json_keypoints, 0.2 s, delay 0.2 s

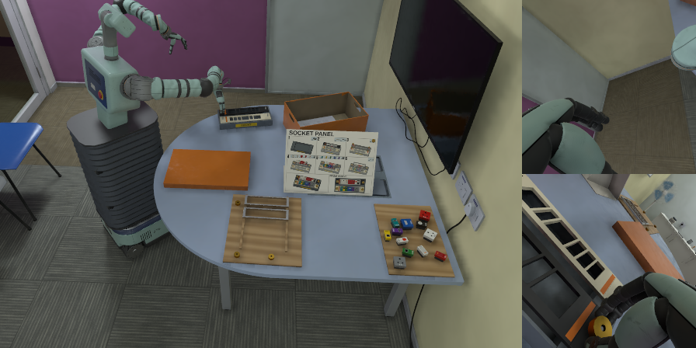R 533 -193 61, 1 0 -100, -47 -88 0, 20, tips 13 19 104, 20 51 106, 6 53 106. L 460 101 332, 0 0 -100, -100 0 0, 81, tips 13 10 103, 18 -89 104, 3 -89 105. Base. Camera -565 -1852 1419, 47 56 -68, 77 -63 2
{"right": {"points": [532.2, -193.0, 180.8, 542.4, -175.4, 60.9, 523.7, -210.7, 60.8], "thumb": [12.7, 19.2, 104.4], "index": [20.1, 50.6, 105.5], "middle": [5.6, 53.0, 105.6]}, "left": {"points": [460.2, 100.3, 452.4, 409.8, 100.5, 332.5, 510.4, 100.6, 332.4], "thumb": [12.7, 10.3, 103.3], "index": [17.8, -89.0, 104.3], "middle": [3.4, -89.5, 105.3]}, "base": [0.0, 0.0, 0.000]}

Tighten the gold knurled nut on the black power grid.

{"right": {"points": [531.4, -191.8, 180.6, 542.4, -187.8, 60.7, 522.2, -195.5, 60.6], "thumb": [14.6, 39.7, 99.1], "index": [18.0, 41.9, 102.1], "middle": [5.2, 42.7, 101.5]}, "left": {"points": [460.2, 100.7, 452.4, 409.8, 100.8, 332.4, 510.4, 100.9, 332.3]}, "base": [0.2, 0.1, 0.000]}
